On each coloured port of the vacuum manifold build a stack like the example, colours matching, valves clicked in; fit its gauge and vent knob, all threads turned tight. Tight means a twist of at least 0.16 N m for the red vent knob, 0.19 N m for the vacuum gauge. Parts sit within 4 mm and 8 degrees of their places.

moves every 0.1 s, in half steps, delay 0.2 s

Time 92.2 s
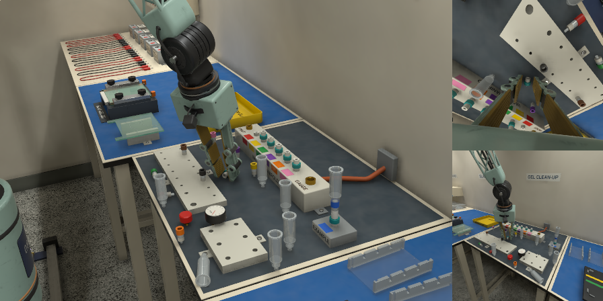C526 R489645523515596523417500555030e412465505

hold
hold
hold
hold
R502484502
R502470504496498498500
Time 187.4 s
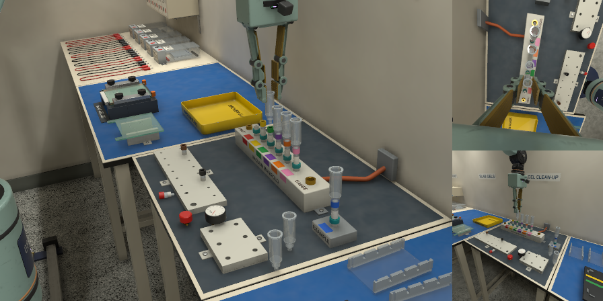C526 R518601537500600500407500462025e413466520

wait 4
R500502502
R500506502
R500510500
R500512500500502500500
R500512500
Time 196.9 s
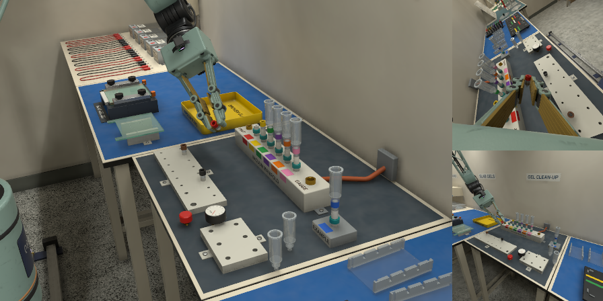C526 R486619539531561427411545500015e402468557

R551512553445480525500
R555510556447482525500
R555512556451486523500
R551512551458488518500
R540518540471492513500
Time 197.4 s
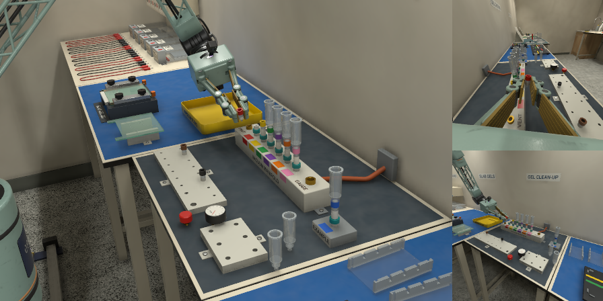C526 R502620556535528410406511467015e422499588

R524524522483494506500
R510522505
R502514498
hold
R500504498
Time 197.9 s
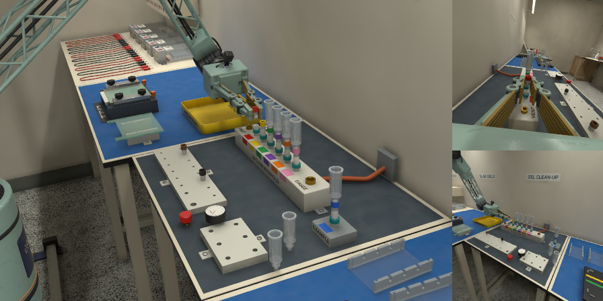C526 R508624562537516409407501462015e428512596

hold
hold
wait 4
R498502500
R498506500
R500510500
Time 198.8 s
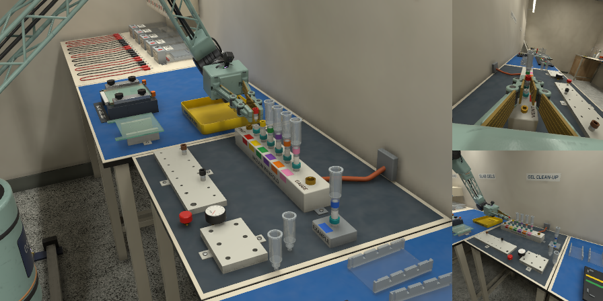C526 R508625562537517409407500463015e428512595

R500510498
R500510498
R500508500
R500508502
R500508500
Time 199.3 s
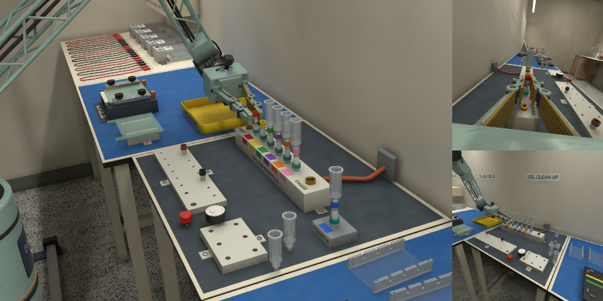C526 R508627562537517409407500463015e429514596

R500510500
R500510500
R500506502
hold
hold
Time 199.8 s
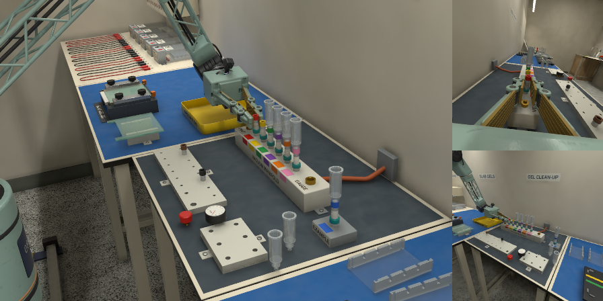C526 R508629562537517409407500463015e430515597

hold
R500500500
hold
hold
hold
R500500500500500500510
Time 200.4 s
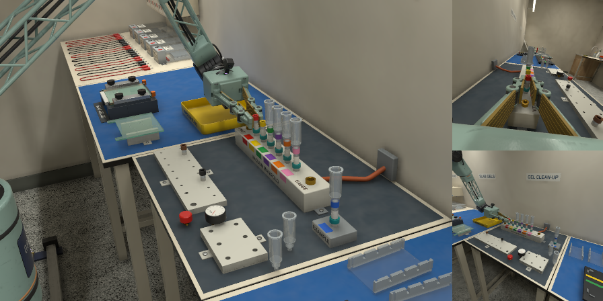C526 R508629562537517409407500463015e430515597

hold
hold
hold
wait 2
R500496504500500500516
R495482512
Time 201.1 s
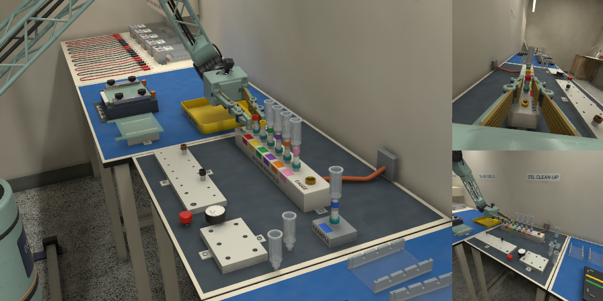C526 R508629562537517409407500463025e430515597

R493462513502500500500
R493436505508500499500
R497418488514502499500
R499408466520504498500
R505410446524504498500
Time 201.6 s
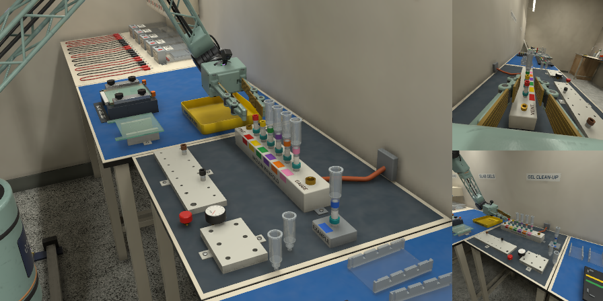C526 R507619564537520409407502463041e423503592

R509418429528504497500
R512430417532506497500
R514444403534508497500
R515454393538510498500
R513466389540512498500
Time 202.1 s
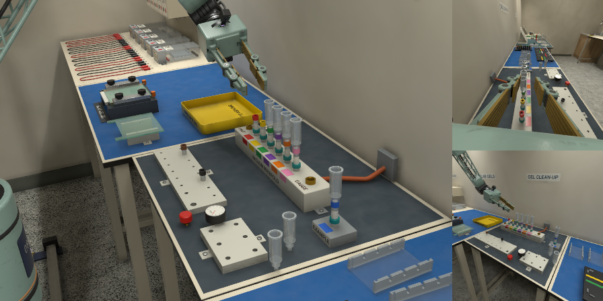C526 R509599548534540415406512468041e413481570

R515472389540512498500
R515482393540512500500
R512488397538512500500
R514492403536512500500
R513496407534512501500
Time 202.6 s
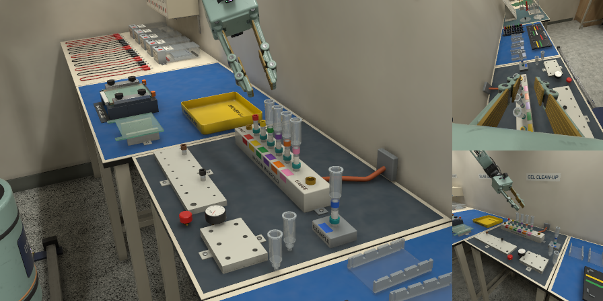C526 R513589515525571434404523487041e400461533

R513498407532514501500
R511504407530514501500
R513508407530514503500
R514514405530514503500
R514524403530516505500
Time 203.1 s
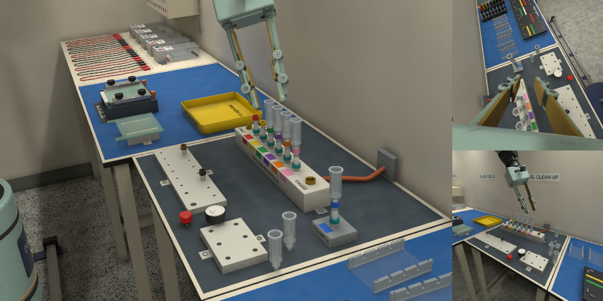C526 R516589489517589457403522508041e399458512

R512532401530516505500
R516550401529516507500
R514566405529516507500
R512582421525516507500
R508584437520514506500
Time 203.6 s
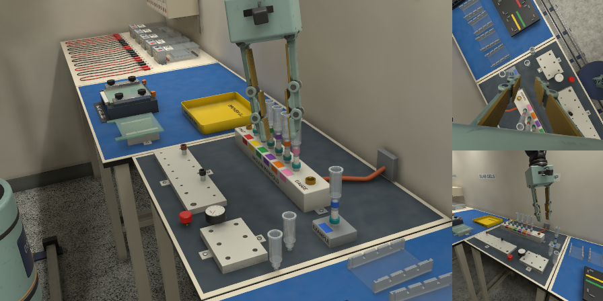C526 R520599462506598483405511528041e411465491

R506578456514510503500
R503568470510506503500
R499548486504504500500
R501534494
R500516500
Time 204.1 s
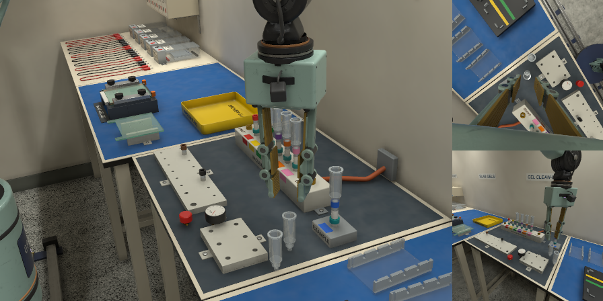C526 R521619448500600500408499538041e424476478

R500506500
R500500500500500500500
hold
hold
hold
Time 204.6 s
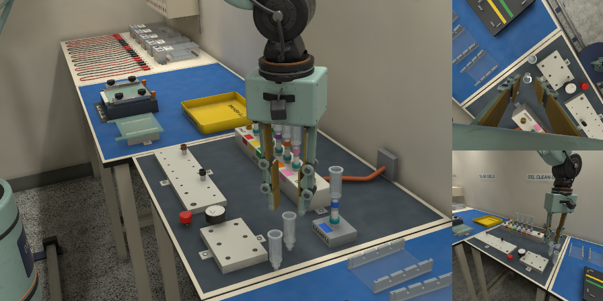C526 R521623448500600500408500539041e425477477

hold
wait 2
R500512500
R500524500
R502530500
R500526500
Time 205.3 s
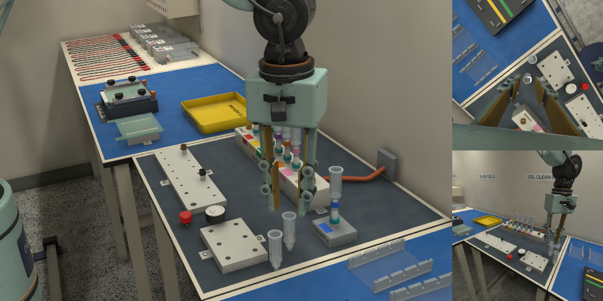C526 R521625448500600500408500539041e426478477

R500524500
R500520500
R500510500
hold
hold
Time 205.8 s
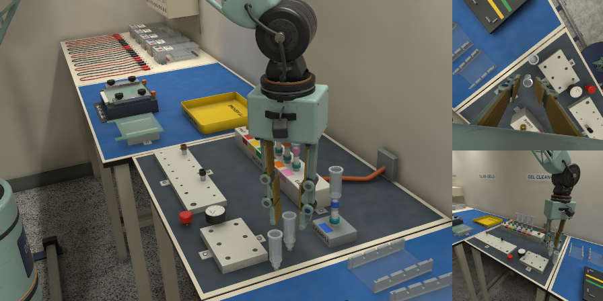C526 R522631448500600500408500539041e428480476

R500500500498500500481
hold
hold
hold
hold
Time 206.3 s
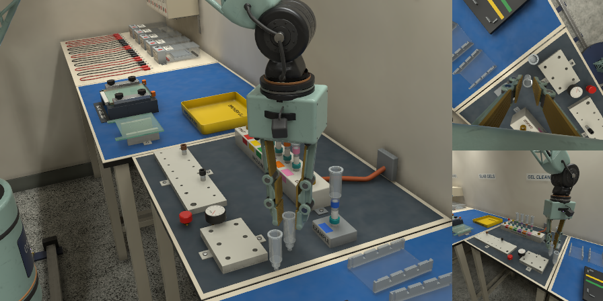C526 R521631448500600499408500539025e428479477

hold
R500500500500500500496
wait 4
R500482500
R500460500
R500432500500496500500
R500414500500494500500
R500394502502490500500
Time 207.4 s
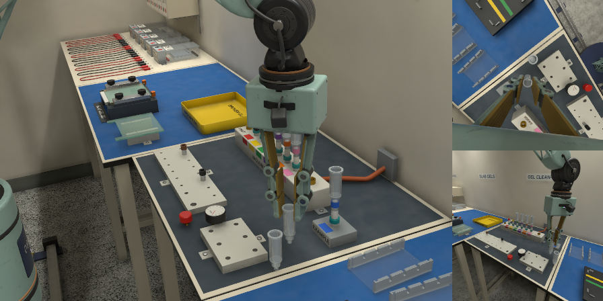C526 R521625448500600499408501539025e426478477

R500384502502486500500
R500378504500484502500
R499380514500484502500
R498400544500482502500
R494426576500480502500
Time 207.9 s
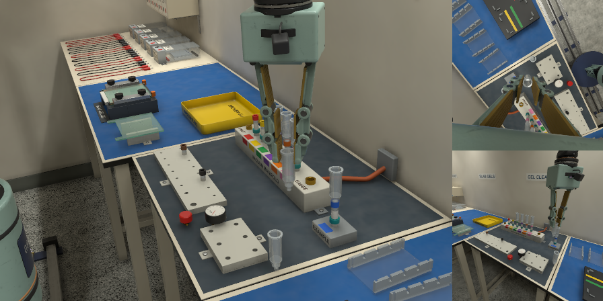C526 R521591449501600499403502526025e413468482

R492462604500478502500
R490488620502478502500
R492502624502478502500
R489502626504478502500
R489500626504478502500
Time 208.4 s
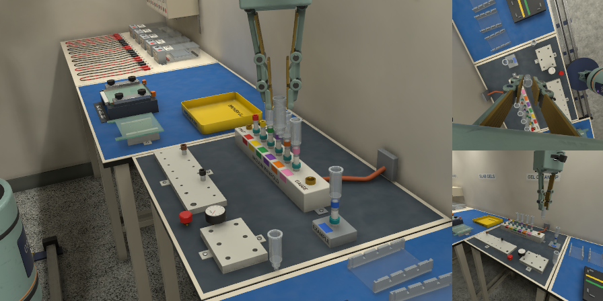C526 R519581477501600498400501506025e407462495

R489500626504476500500
R489502626504476500500
R489502626504478500500
R491500626504480500500
R489502626506480503500
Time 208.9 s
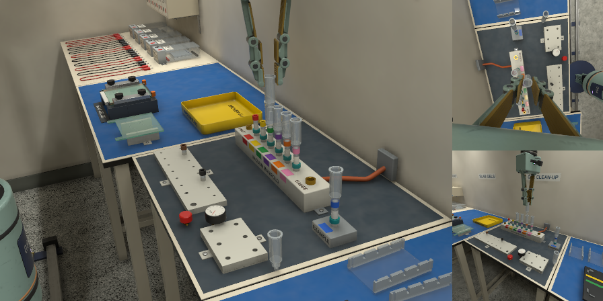C526 R517581508501600497401500486025e404460506

R489502626506482503500
R490508622504484500500
R492536598504486500500
R495566568504486500500
R501580534506490501500
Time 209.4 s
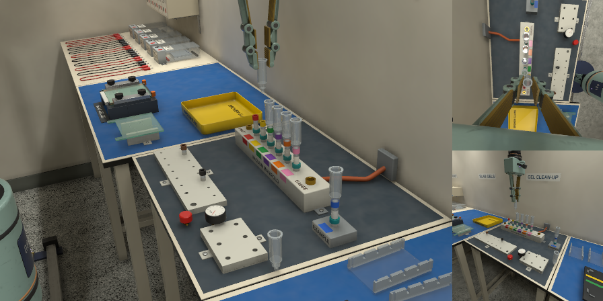C526 R514582541500600497405500470025e403461520

R499572512504494500500
R500554500504496498500
R500538498
R500520498
hold
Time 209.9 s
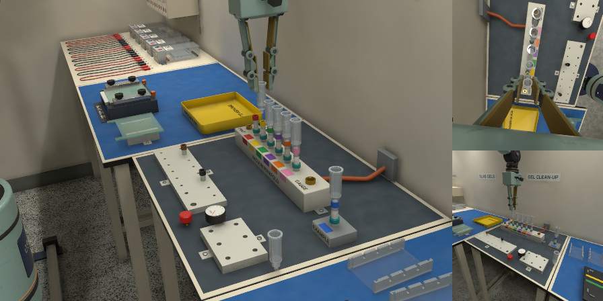C526 R514599547500600499407500463025e409464524

R500502500
hold
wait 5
R500502500
R502506500
R502510500
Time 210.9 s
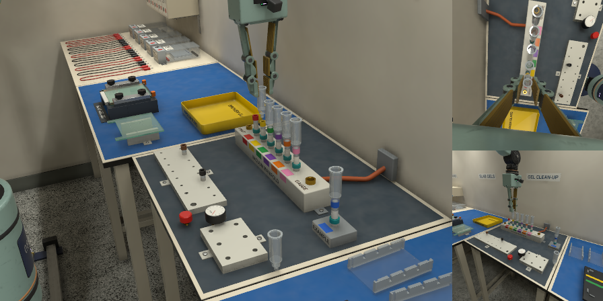C526 R514601547500600500407500463025e410465524

R500510500
R500510500
R500510500
R500510500
R498510500
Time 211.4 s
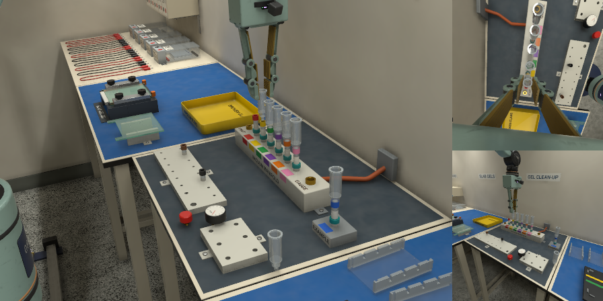C526 R514604547500600500407500463025e411466525

R500512502
R500512502
R500508500
hold
hold
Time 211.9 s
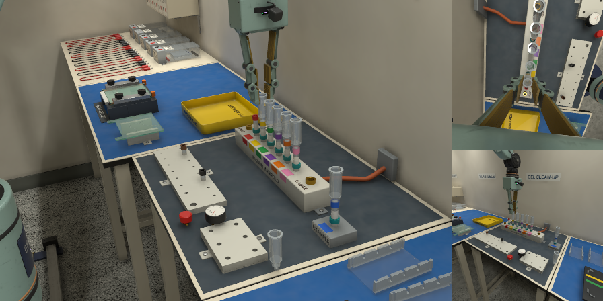C526 R514607547500600500407500463025e412466525

R500502500500500500511
hold
hold
hold
R500496500
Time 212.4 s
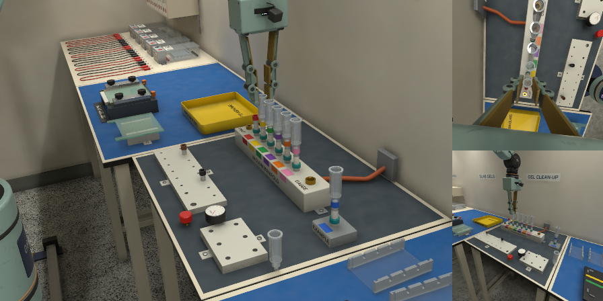C526 R514607547500600500407500463032e412466525

R500482498
R501464490500502500505
R499450466500506500500
R500446438500512500500
R501454408500518500500
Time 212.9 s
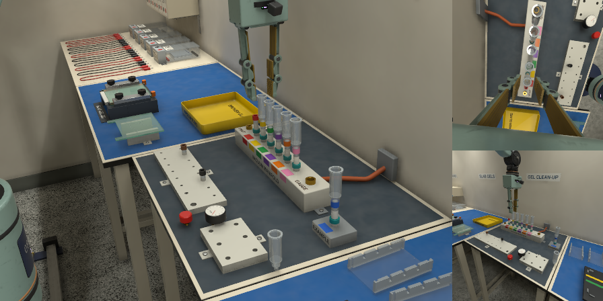C526 R514600544501600500407500465041e409464523

R501468390500522502500
R502480380500526502500
R502488376498530500500
R500496375498532500500
R498498375498534502500
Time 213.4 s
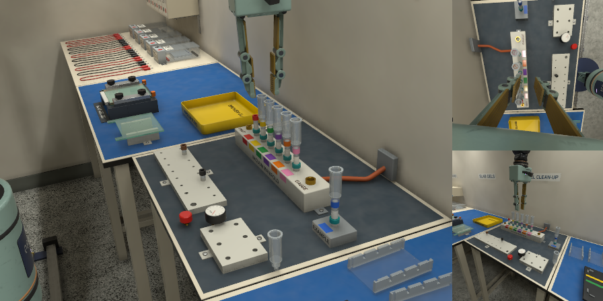C526 R514592518501600501401501483041e405461512

R501502373496536502500
R503504374496536502500
R502508376496536500500
R502514376496536500500
R500522377496536502500
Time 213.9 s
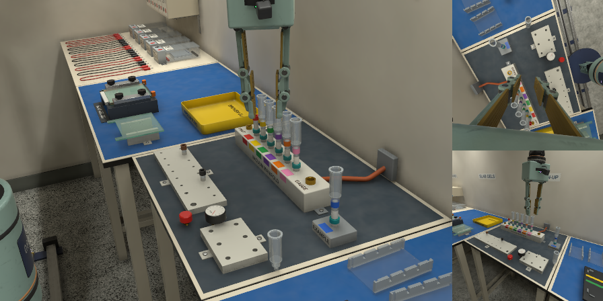C526 R514592480500600502402500520041e406462495

R500530377496534502500
R502542382496532500500
R501554390494530499500
R501572408494526499500
R501582426496522500500
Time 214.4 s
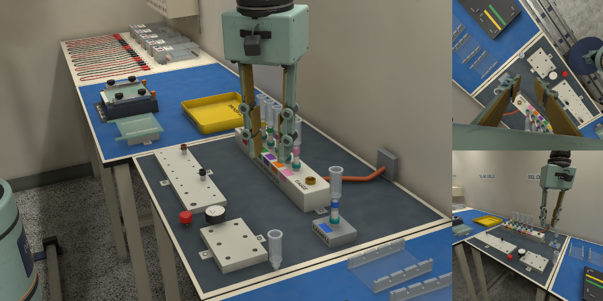C526 R514601448500600502413499549041e412467479

R501578448496516500500
R501570466496512500500
R500552482
R501536492
R500518500
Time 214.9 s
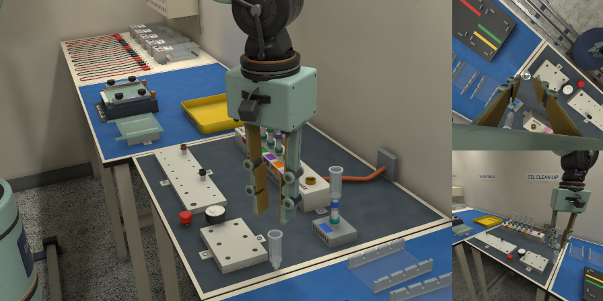C526 R514620434499600502421498561041e420475470

R500510500
hold
hold
hold
hold
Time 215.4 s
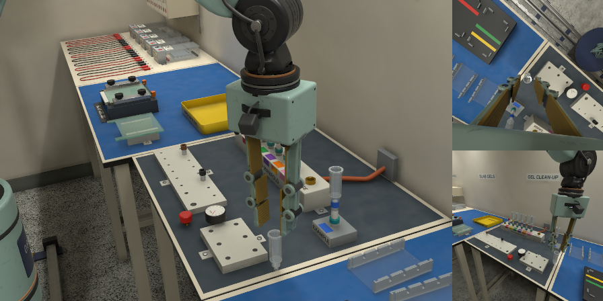C526 R514623434500600500421500561041e421475470

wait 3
R500512500500502500500
R500522498
R500530498
R500528500498500500500
R500522500
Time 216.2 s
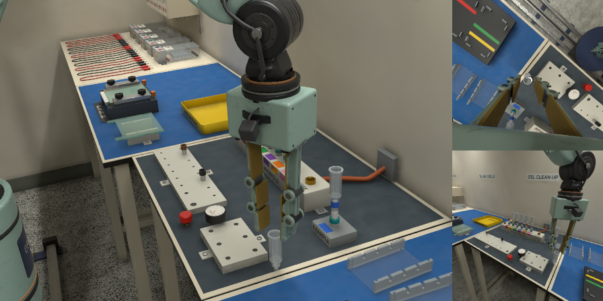C526 R514627434500600500421499562041e423477470

R500516500
R500510500
R500504500
hold
R500500500500500498481
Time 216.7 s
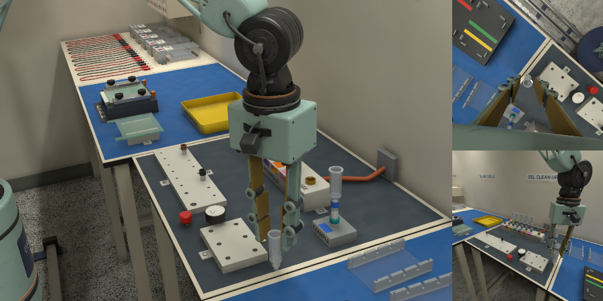C526 R514631434500600499421500562041e424478469

hold
hold
hold
hold
hold
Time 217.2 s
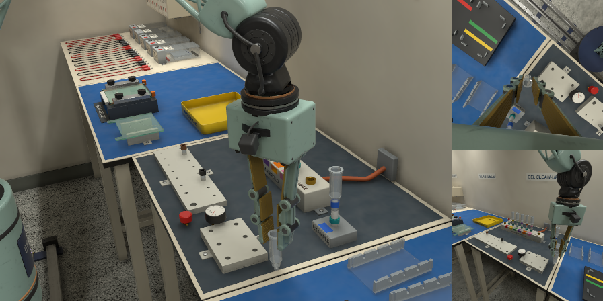C526 R514631434501600500421501562026e424478469

R500500500500500500496
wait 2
R500482500
R500460500
R500434500500496500500
R500416500500492502500
R500398500500490502500
R500384502502486502500
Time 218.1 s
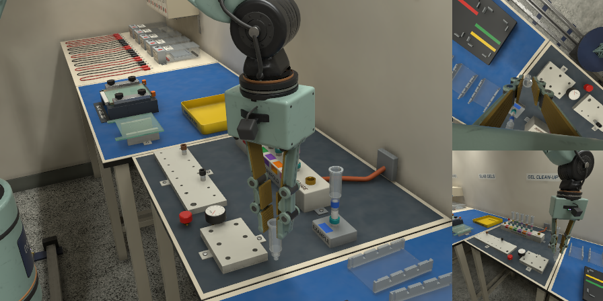C526 R514620434501600499420501560025e418473472

R499380506502484502500
R501382514500482502500
R498400540500480502500
R497422570500478502500
R498456598500476502500
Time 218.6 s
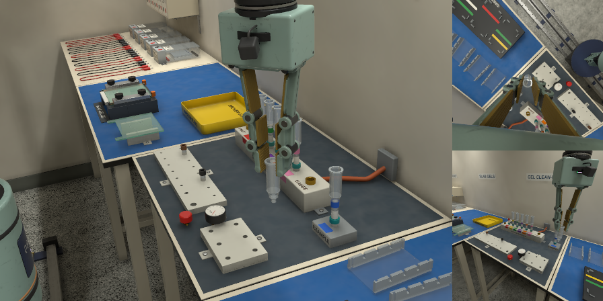C526 R514592435501600499413501550025e409467476

R496484616502476502500
R496500622502476502500
R494502622504476500500
R496502622504474500500
R496500622504474500500
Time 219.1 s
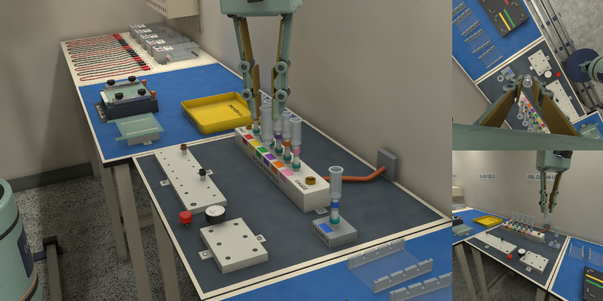C526 R513581465500600498404501527025e402460492

R496500624504474502500
R494502624504474502500
R496502624506474501500
R496502624506476501500
R496500622504476500500
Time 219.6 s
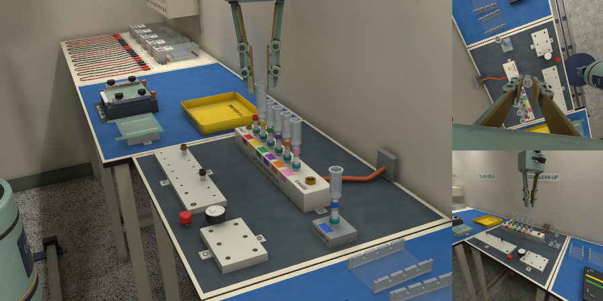C526 R512581499500600497400500503025e400458505

R496502622504476500500
R494500624504478500500
R496502624506478501500
R496504624506480501500
R496512618504482500500
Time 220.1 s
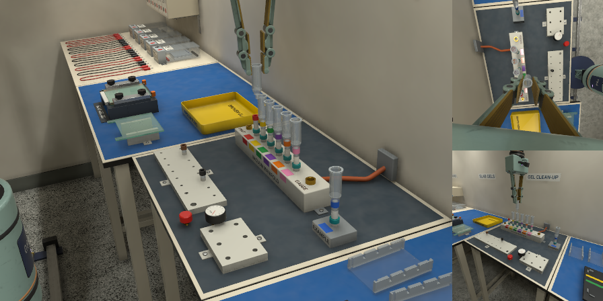C526 R511580532500600498402500480025e400459518

R497538594504484500500
R498566564504486500500
R501578532506490501500
R501572510504492500500
R500554500
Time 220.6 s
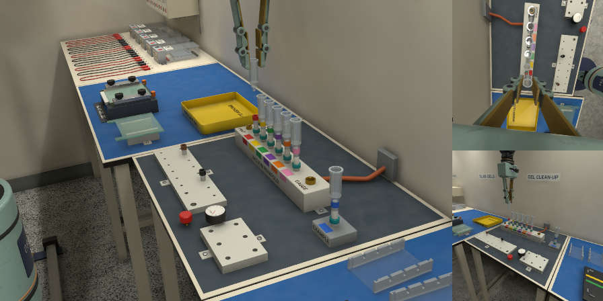C526 R510588556500600498406499466025e404462528

R500536500
R500518500
R500508500
hold
hold
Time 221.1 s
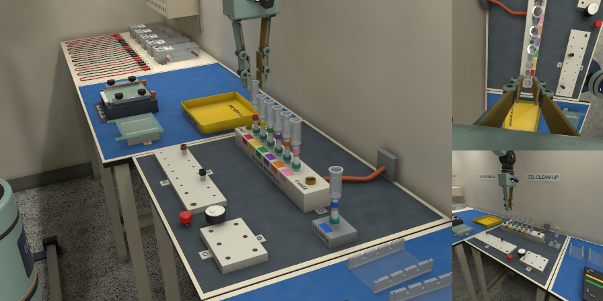C526 R510601558500600500407500463025e408464529

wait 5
R500502500
R498506500502498498500
R498510500502498496500
R498510500
R500512500
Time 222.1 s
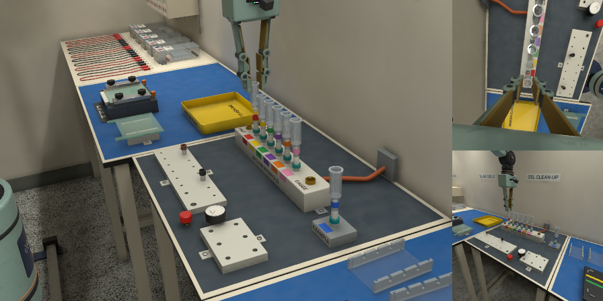C526 R510602558501600501407501462025e408464529

R500512500
R500512500
R500510500
R500510500
R500510498
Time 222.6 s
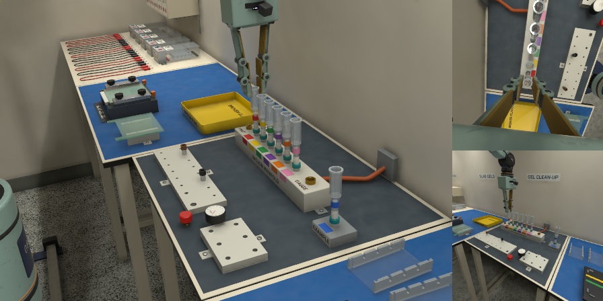C526 R510606558501600501407502462025e409465529

R500508498
hold
hold
R500502500500500500511
hold
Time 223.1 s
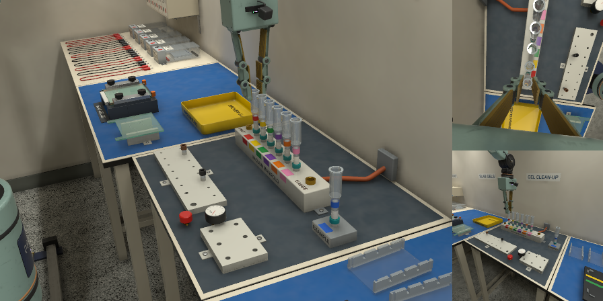C526 R510607557502600501407502462025e409465529

hold
hold
R502490500
R502474500
R497460490500506500522
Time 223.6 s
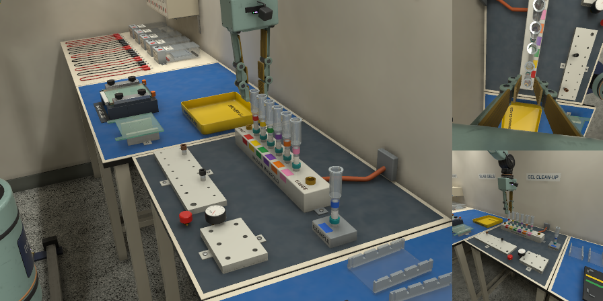C526 R510607557502600501407502462037e409465529

R489454469500516502500
R482462436500526502500
R475480405500536500500
R469496388500544500500
R470500382500550502500
